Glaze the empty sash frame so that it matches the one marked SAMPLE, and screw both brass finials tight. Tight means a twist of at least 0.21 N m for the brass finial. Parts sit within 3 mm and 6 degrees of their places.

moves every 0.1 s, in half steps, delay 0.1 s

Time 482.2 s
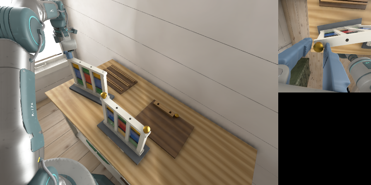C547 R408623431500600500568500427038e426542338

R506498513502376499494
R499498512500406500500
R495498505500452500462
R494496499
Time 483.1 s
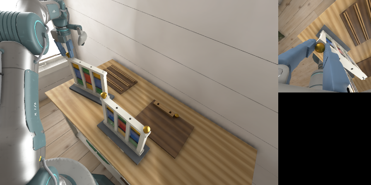C547 R408623434500600500600500494027e426545341

R494496485500614502500
R491496484499626502500
R489496488499626503500
R488496490500624503500
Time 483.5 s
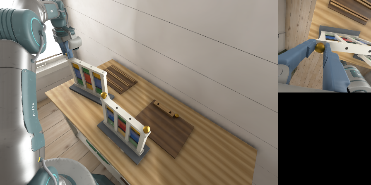C547 R407623432501600500574500433027e426543339

R486496493501624503500
R486496497501626503500
R486496498502626502500
R488496501502624502500
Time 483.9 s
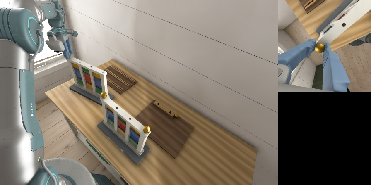C547 R405623431501600500495500400027e424543339

R488496503501624504500
R492496507502624504500
R494496508501626502500
R497496508502626501500
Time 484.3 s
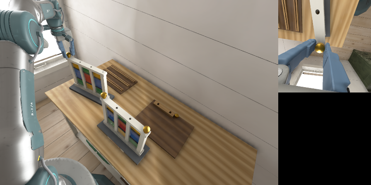C547 R402623432501600499420500440027e423545340

R500496509501626503500
R502496509502624502500
R506496508502624502500
R508496506500626502500
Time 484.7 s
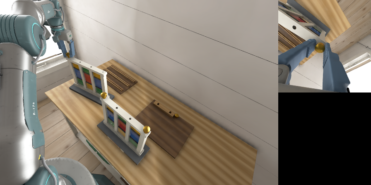C547 R402623435501600499403501524027e423548342

R511496504501626502500
R513496503501626502500
R514496498502626501500
R515496496502626501500
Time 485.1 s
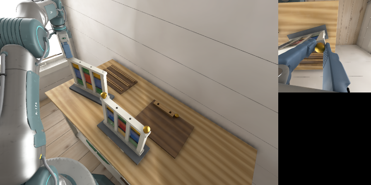C547 R403624437500600499457501590027e424550344

R514496493502624500500
R514496492502624502500
R512498489502624502500
R511498486500624500500
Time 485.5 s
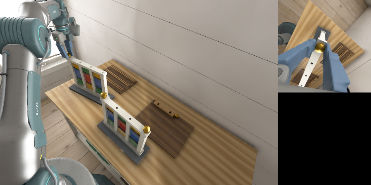C547 R406624437499600499543501590027e425549344

R507496487499594498500
R503496490498548499500
hold
hold
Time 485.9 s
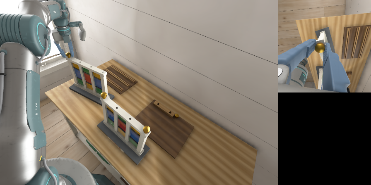C547 R408624435499600500589501546027e426547342

R500496496500498500511
hold
hold
hold
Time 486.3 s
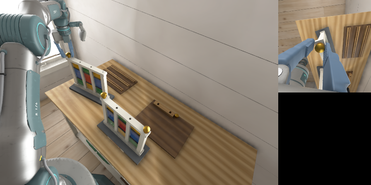C547 R408624435500600500589500546038e426547342

hold
R497498501500468500500
R498498508501422498500
R493498512501386498500
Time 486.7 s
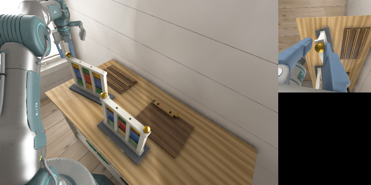C547 R408623436500600500582500558038e426547343

R488498511500374500500
R485496504500374500500
R482498499500376500500
R482496493502376500500
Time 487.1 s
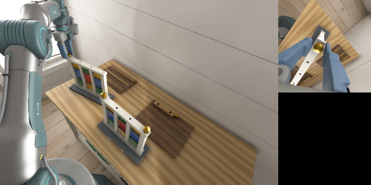C547 R405624438500600499508501600038e425552345

R482498492500374500500
R484496488500374500500
R486498484500376500500
R491496480500376500500
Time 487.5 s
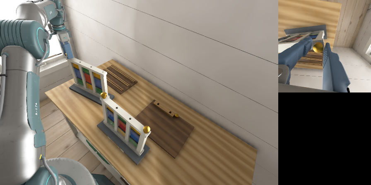C547 R402624437500600499428501569038e423551345

R493494478500376500500
R499496478500374500500
R501496477500374500500
R506498478500376500500
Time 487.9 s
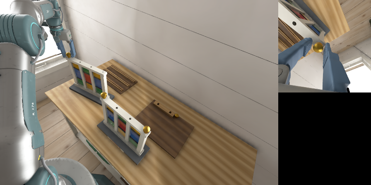C547 R400624433500600500401500488038e422547342

R509496479500376498500
R513498482501376498500
R517496485501374498500
R520496489500374500500
